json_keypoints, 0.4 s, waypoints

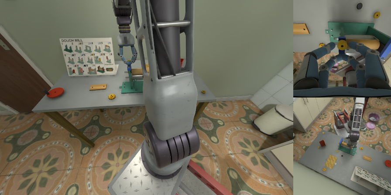R 733 -251 192, -12 12 -99, -69 -73 0, 33, tips 18 -24 146, 18 25 147, -18 4 145, -18 -5 145. Base. Head -51 47. Camera 292 128 480, 43 -53 -73, -78 -62 0
{"arm": {"points": [747.9, -265.5, 310.5, 751.2, -232.0, 192.3, 714.7, -270.6, 192.3], "thumb": [18.1, -24.4, 146.2], "index": [18.4, 24.7, 146.7], "middle": [-18.4, 4.2, 144.7], "ring": [-18.4, -4.8, 144.6]}, "base": [0.0, 0.0, 0.000], "head": [-0.898, 0.817]}

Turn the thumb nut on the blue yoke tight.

{"arm": {"points": [748.1, -261.9, 310.6, 723.5, -239.2, 192.4, 732.4, -291.3, 192.4], "thumb": [18.1, -24.3, 146.2], "index": [18.4, 25.2, 146.2], "middle": [-18.4, -36.7, 111.6], "ring": [-18.4, 35.3, 112.3]}, "head": [-0.895, 0.817]}
